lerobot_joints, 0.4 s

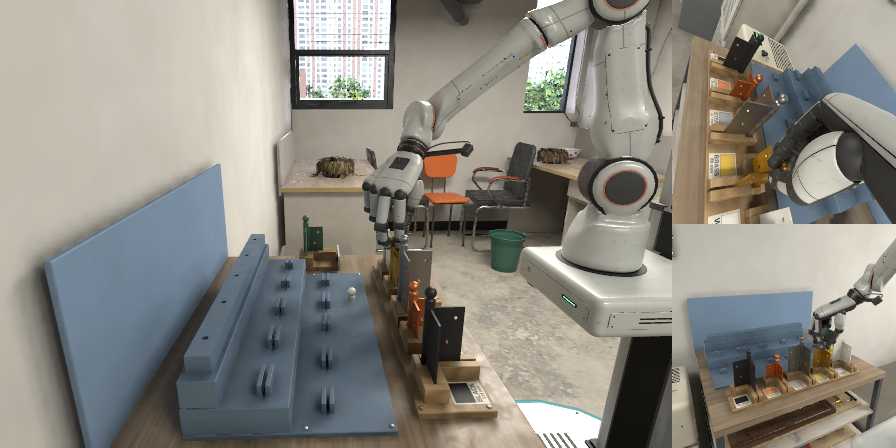R joints 20 3 126 38 59 -128, 516 -9 76, 8 3 -100, 57 82 7, 2, tips 22 52 176, 33 70 177, 8 79 178, -14 60 80, -31 59 72. Torso joints 485. Base. Camera 675 801 359, -3 -96 -29, -100 4 0
{"j1.pos": 20.3, "j2.pos": 3.4, "j3.pos": 126.0, "j4.pos": 38.2, "j5.pos": 59.4, "j6.pos": -128.0, "grip.pos": 1, "thumb_x.pos": 22.3, "thumb_y.pos": 51.8, "thumb_z.pos": 176.1, "index_x.pos": 33.1, "index_y.pos": 70.4, "index_z.pos": 177.0, "middle_x.pos": 8.2, "middle_y.pos": 79.5, "middle_z.pos": 177.6, "ring_x.pos": -14.2, "ring_y.pos": 60.5, "ring_z.pos": 79.6, "little_x.pos": -31.4, "little_y.pos": 59.0, "little_z.pos": 72.3, "t1.pos": 484.7, "forward.pos": 0.0, "left.pos": 0.0, "turn_left.pos": 0.0}

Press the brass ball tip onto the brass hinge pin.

{"j1.pos": 20.1, "j2.pos": 1.6, "j3.pos": 124.8, "j4.pos": 35.7, "j5.pos": 61.5, "j6.pos": -125.5, "grip.pos": 10, "thumb_x.pos": 22.2, "thumb_y.pos": 42.9, "thumb_z.pos": 176.1, "index_x.pos": 33.1, "index_y.pos": 80.6, "index_z.pos": 176.9, "middle_x.pos": 8.2, "middle_y.pos": 87.8, "middle_z.pos": 177.7, "ring_x.pos": -14.3, "ring_y.pos": 60.7, "ring_z.pos": 81.6, "little_x.pos": -30.6, "little_y.pos": 58.0, "little_z.pos": 74.7, "t1.pos": 485.1, "forward.pos": 0.0, "left.pos": 0.0, "turn_left.pos": 0.0}
